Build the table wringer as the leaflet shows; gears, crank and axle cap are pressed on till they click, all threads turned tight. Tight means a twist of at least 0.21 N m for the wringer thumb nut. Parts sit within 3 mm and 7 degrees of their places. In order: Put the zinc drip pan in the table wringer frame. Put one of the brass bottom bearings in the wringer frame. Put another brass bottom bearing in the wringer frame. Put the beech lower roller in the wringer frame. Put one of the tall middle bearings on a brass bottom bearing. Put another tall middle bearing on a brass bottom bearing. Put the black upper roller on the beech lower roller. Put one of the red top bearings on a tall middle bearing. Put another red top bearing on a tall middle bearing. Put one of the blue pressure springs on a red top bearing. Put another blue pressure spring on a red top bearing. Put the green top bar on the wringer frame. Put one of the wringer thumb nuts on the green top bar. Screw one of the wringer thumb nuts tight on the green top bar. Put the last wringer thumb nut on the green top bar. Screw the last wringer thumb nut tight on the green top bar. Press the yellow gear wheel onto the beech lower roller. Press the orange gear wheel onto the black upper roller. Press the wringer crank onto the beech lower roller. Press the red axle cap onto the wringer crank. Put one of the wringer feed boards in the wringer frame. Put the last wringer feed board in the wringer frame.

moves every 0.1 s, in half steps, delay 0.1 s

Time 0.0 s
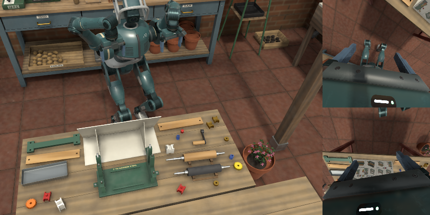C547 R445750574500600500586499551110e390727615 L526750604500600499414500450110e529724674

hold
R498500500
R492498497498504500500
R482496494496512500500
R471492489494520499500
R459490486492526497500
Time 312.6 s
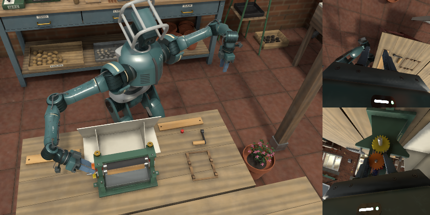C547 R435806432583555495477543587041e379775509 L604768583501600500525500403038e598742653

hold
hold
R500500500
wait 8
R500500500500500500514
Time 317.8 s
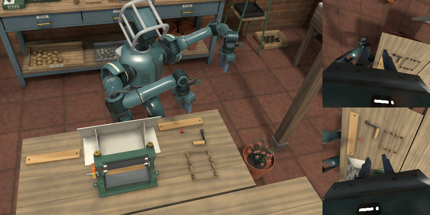C547 R546767498522598499569484430032e464736475 L604768583501600500525500403038e598742652

R514500505
hold
hold
hold
hold
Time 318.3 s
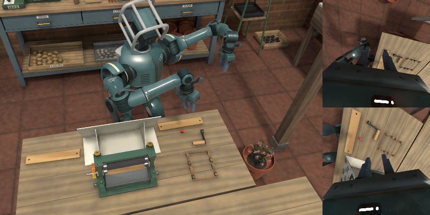C547 R549768499521598499575483436032e469736477 L604768583501600500525500403038e598742652

hold
R498500500
hold
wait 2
Re493482505
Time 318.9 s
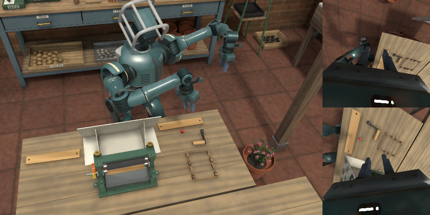C547 R549768499521598499575483435032e469736477 L604768583501600500525500403038e598742653

R500500502e487460513
Re482446520
Re481442526
Re483444529
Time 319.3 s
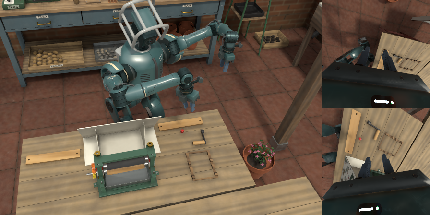C547 R549768499521598498575483435032e466729479 L604768583501600500525500403038e598742653

Re485444533
Re489446535
Re490448539
Re494450542
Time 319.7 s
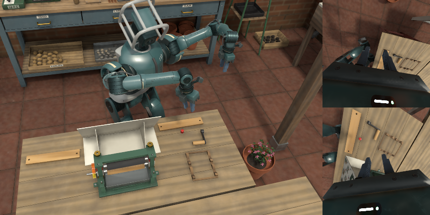C547 R549768499521598498575483435032e463717486 L604768583501600500525500403038e598742653

Re496452544
Re498458544
hold
hold
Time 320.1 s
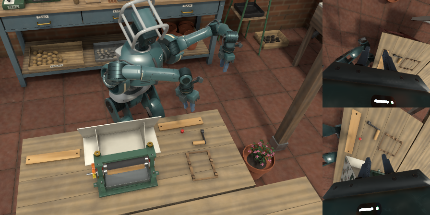C547 R549768499521598498575483435032e462707495 L604768583501600500525500403038e598742652

hold
R510518505500492502500
R519540510498484504500e530510499
R533566515497474506500e551520497
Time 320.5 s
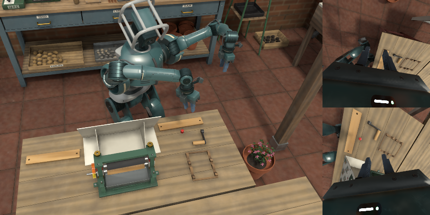C547 R549769499520598499576483437032e463707495 L604768583501600500525500403038e598742652

R540584520497466508500
R548600525495460510500
R552606527495456510500
R552608527495456510500
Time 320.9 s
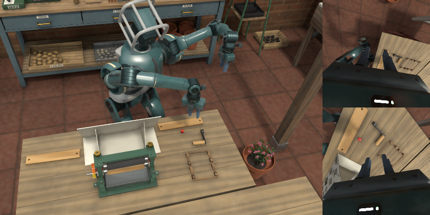C547 R559788504513599500591488460032e476714494 L604768583501600500525500403038e598742652

R552608525497456510500e585566510
R552608525497456510500e584570520
R552608525495458510500
R548600523495460508500
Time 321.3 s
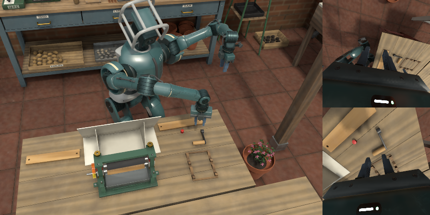C547 R570811510505600501600495492032e495728496 L604768583501600500525500403038e598742653

R542588520495464506500
R531566515498472504500
R521544510498482504500
R512522503
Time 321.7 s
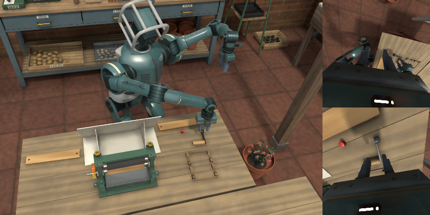C547 R578828514500600500599500516032e507744501 L604768583501600500525500403038e598742653

hold
R500500500500500500500
hold
hold
R500514498
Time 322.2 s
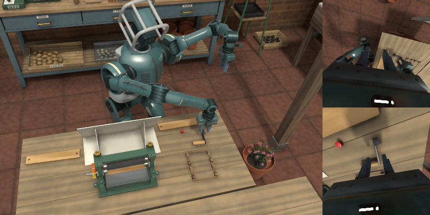C547 R579830514499600499598501518032e509747503 L604768583501600500525500403038e598742652

R502530496e501530492
R502542498500502498500e501542488
R502542498e501536492
R500536498
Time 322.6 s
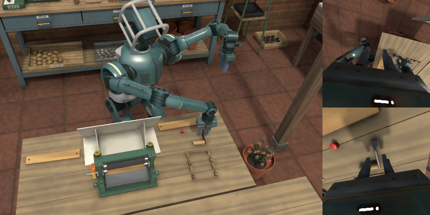C547 R579836514500600500599500517032e510752502 L604768583501600500525500403038e598742653

R502528498
R500524500
R500522500
R500514500
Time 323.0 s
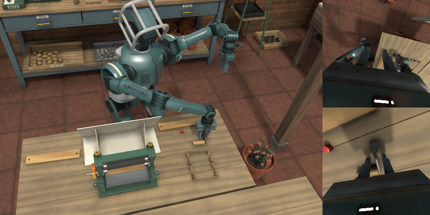C547 R579842514500600500599500517032e510757502 L604768583501600500525500403038e598742652

hold
hold
R500500500500500500468
hold
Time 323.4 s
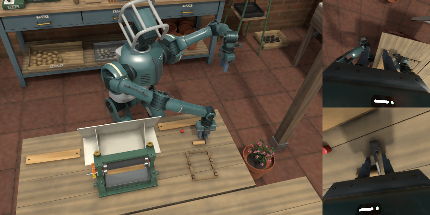C547 R579843514500600500599500517032e511758502 L604768583501600500525500403038e598742652

hold
hold
hold
hold
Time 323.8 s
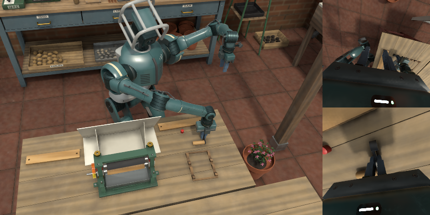C547 R579844514500600500599500517007e511758502 L604768583501600500525500403038e598742652

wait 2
R500476500
R500450500
R500418498
R500396500
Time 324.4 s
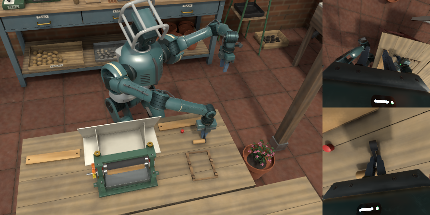C547 R579839514501600500599500517007e510755501 L604768583501600500525500403038e598742652

R500378500
R498372500
R498368500e483434510
R500368500e486436519
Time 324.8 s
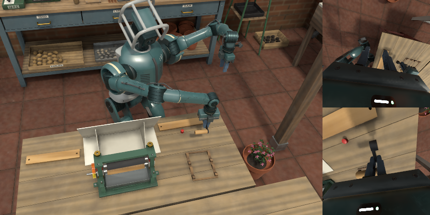C547 R579815514501600500599499517007e506742501 L604768583501600500525500403038e598742652

R500370500
R500372500
R500380500
R500392502
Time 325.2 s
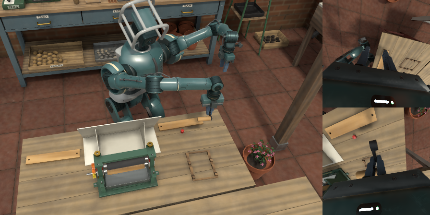C547 R579787513500600500599500517007e504730505 L604768583501600500525500403038e598742652

R500418500
R500444500
R500472500
hold
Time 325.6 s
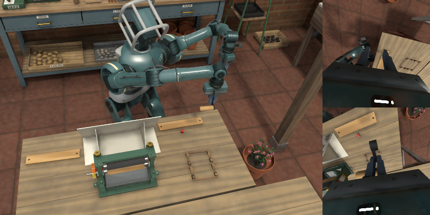C547 R579769514500600500599500517007e504726510 L604768583501600500525500403038e598742652

hold
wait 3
R500502498
hold
hold
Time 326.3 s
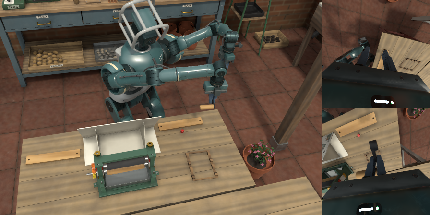C547 R579768514500600500599500517007e504725510 L604768583501600500525500403038e598742652

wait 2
B498497500
B495491500
B491484500
R498498500 B487478500
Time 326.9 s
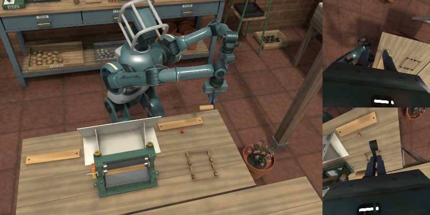C547 R578768513500600500599500517007e503725510 L603768583500600500525500403038e597742652

B484473500
B482468500
B481466500
B480464500
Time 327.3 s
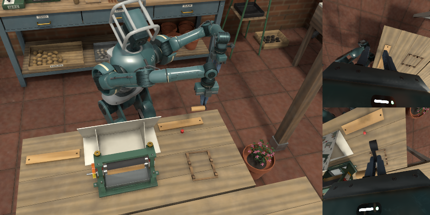C547 R565768510500600500599500517007e491726507 L590768580500600500525500403038e585742649

B480464500
B481465501
B482468501
B484472500
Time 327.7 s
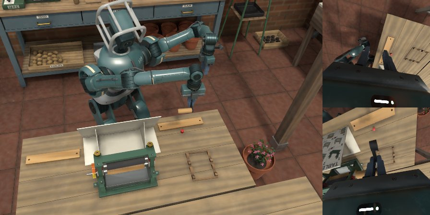C547 R548768506500600500599500517007e474726503 L573768576501600500525500403038e568742645

B486476500
B489481500
B493487500
hold
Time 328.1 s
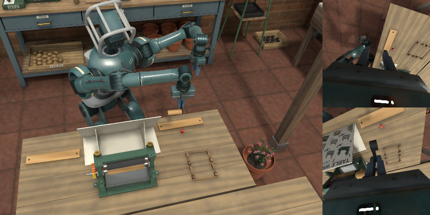C547 R537768503500600500599500517007e462726500 L562768573501600500525500403038e556742642

hold
hold
hold
hold
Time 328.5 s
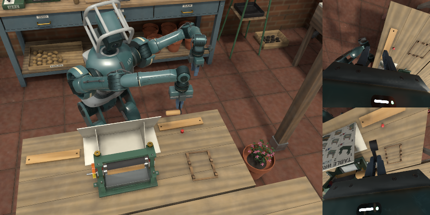C547 R536768503500600500599500517007e461726499 L561768572501600500525500403038e555742641

hold
hold
R481500488
R460498472502500500500
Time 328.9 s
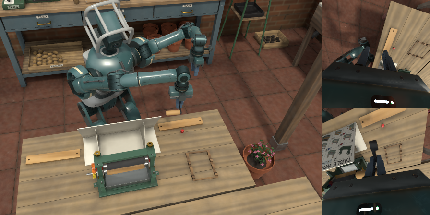C547 R535768502500600500599500517007e461726499 L560768572501600500525500403038e555742641

R434496452506498501500
R415496440508498503500
R400496432506498503500
R396496430506498503500e398490432
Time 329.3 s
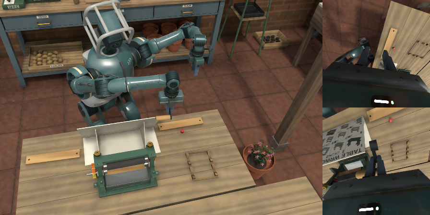C547 R520768492500600503598500518007e448722487 L560768572501600500525500403038e555742641

R394496428508498503500e397496442
R395498426508498503500e400504448
R395498426506498503500e402510456
R393496425506498503500e405514463
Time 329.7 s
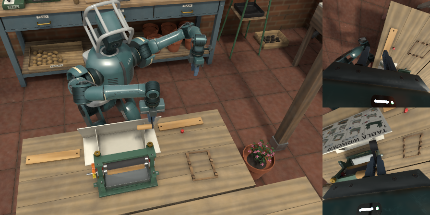C547 R498767476499600508598500519007e426721473 L560768572501600500525500403038e555742641

R395496426508498503500e408518471
R395496426508498503500e416522476
R395496426506498503500e417524482
R395496426506498503500e423524489
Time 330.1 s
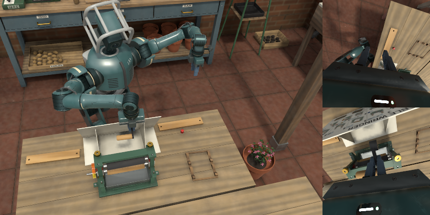C547 R476766460497599513598500520007e406725467 L560768572501600500525500403038e555743641

R395496426506498503500e430524493
R395496426506498505500e438524496
R395496426506498503500e446524497
R395496426506498503500e454522500
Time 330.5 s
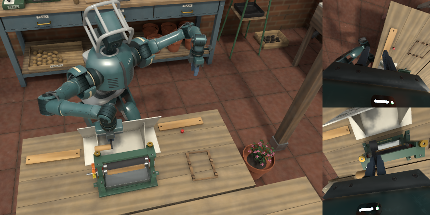C547 R456766447496598518598500522007e391731465 L560768572501600500525500403038e555742641

R395498426506498503500e461508506
R397500426506498503500e473490511
R398514428506498503500e479492510
R404536433506498503500e484504502
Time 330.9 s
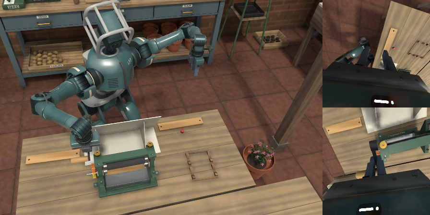C547 R431766429495597523597500523007e382733466 L560768572501600500525500403038e555743641

R423572444506498503500e482524494
R447600461504498502500e481546486
R472620479502500502500e479558484
R491626491502500502500
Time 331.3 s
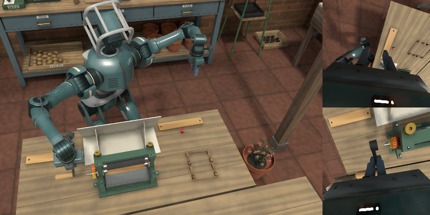C547 R417782419493596528597500524007e378738465 L560768572501600500525500403038e555742641

R500628498
R502626500502498500500e493552491
R504618502e499554488
R510602503
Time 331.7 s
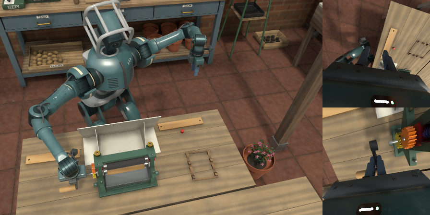C547 R416806419492595529597501525007e375749463 L560768572501600500525500403038e555742641

R524564506500500500500
R535526509
R527504507
hold
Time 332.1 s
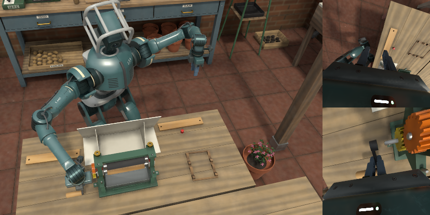C547 R422821420492595530597501526007e378755461 L560768572501600500525500403038e555742641

hold
hold
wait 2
R500498500
R500496500
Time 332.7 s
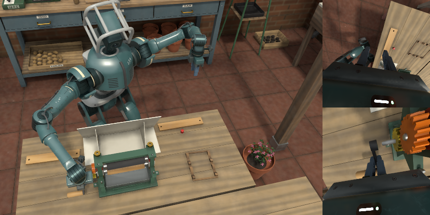C547 R422821420492595530597500526007e379755461 L560768572501600500525500403038e555742641

hold
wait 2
R502500500
R508500501
R512500501502500500500
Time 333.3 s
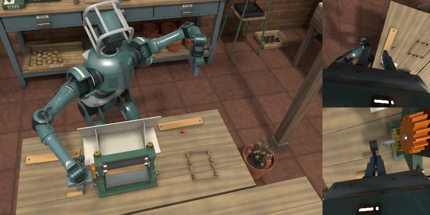C547 R422820420492595530597500526007e379754461 L560768572501600500525500403038e555742641

R512500503
R510500503
R512500503
R512500503
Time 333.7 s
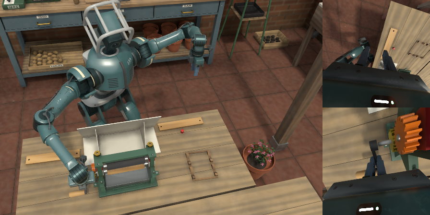C547 R424821421492595531597500526007e380754460 L560768572501600500525500403038e555742641

R512500503
R512498503
R512498503
R512498503
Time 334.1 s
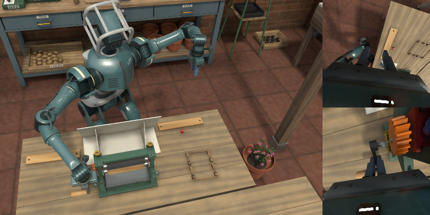C547 R427821421492595531597500526007e382754460 L560768572501600500525500403038e555742641

R512498503
R512498503
R512498503
R512498503
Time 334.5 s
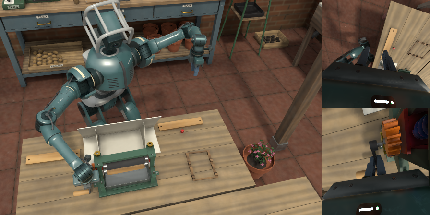C547 R429821422492595530597500526007e383754460 L560768572501600500525500403038e555742641

R512498503
R512498503
R508498503502502500500
hold
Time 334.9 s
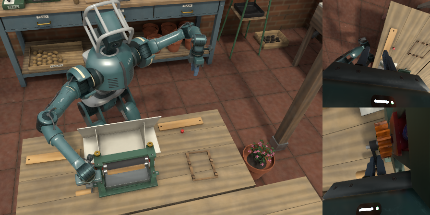C547 R432821423492595530597500526007e385754459 L560768572501600500525500403038e555742641

hold
R502498500
R506498501
R510498503
R514498503
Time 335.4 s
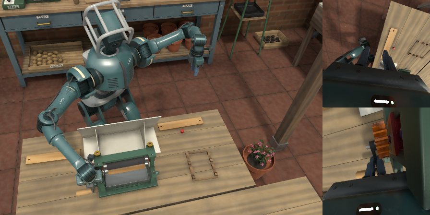C547 R432821423491595531597500525007e385754459 L560768572501600500525500403038e555742641

R518498506
R522498506
R527498507
R531496509
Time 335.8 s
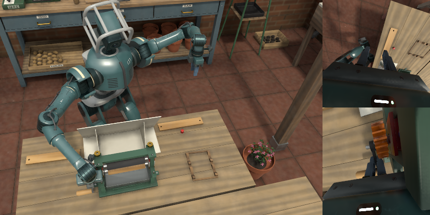C547 R432821423491595531597501525007e386754459 L560768572501600500525500403038e555742641

R533496509
R537496512
R504496500500500498500 B500500500
hold
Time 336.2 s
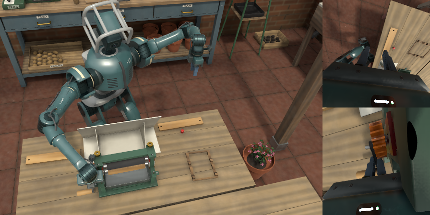C547 R432821423490594531597502526007e387754459 L560768572501600500525500403038e555742641

hold
hold
hold
hold
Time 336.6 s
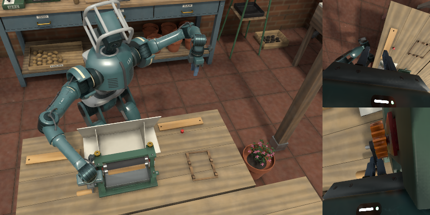C547 R432821423490595531597501526007e386754459 L560768572501600500525500403038e555742641

R506496503500502498500
R500496502
R496496500
R490498497500500498500
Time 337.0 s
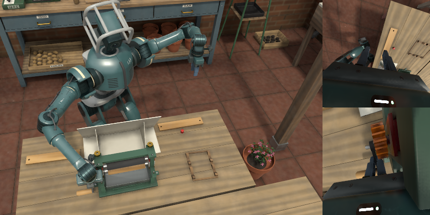C547 R432821423491595531597501525007e385754459 L560768572501600500525500403038e555742641

R486498497
R486498497
R500498500
hold
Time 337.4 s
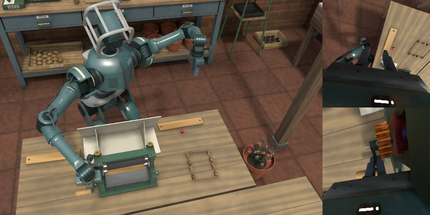C547 R431821422492595531597500525007e384755459 L561768572501600500525500403038e555742641

hold
hold
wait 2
R498500500500500500511
hold
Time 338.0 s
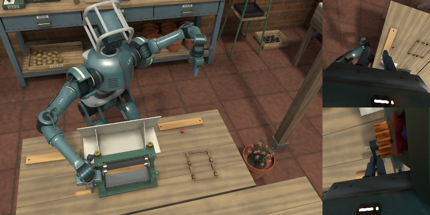C547 R431821422492595531597500525007e384755459 L560768572501600500525500403038e555742641

hold
hold
R502494500
R503474492
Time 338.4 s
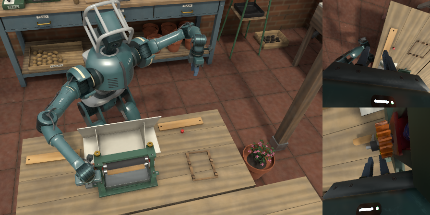C547 R431821422492595531597500525018e384755459 L560768572501600500525500403038e555742641

R506450484500502500500
R508432481500506500500
R512420479498514500515
R520410480494530499500
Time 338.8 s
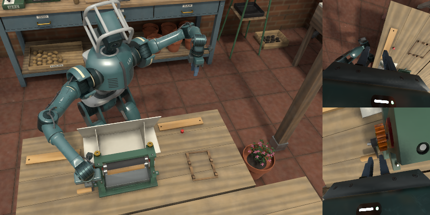C547 R432812420493595531597500523018e386752459 L560768572501600500525500403038e555742641

R530402483490546497500
R539402490488560495500e501458508
R550408499488570495500
R570422521493572493500
